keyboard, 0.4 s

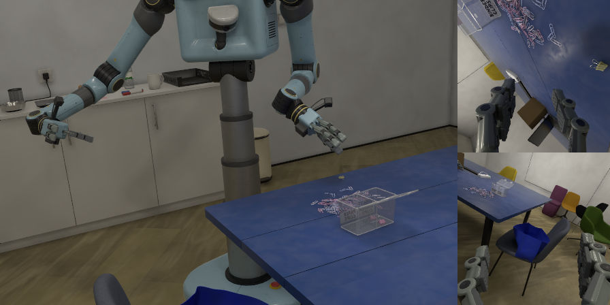R -506 353 1537, 72 10 -69, -61 -38 -69, 104. L 289 434 1469, 60 52 -60, 11 69 71, 50. Camera 548, -2 28 96, 100 9 0

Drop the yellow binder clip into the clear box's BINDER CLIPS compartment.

L> d4 f21 w18 i1 q19 j18
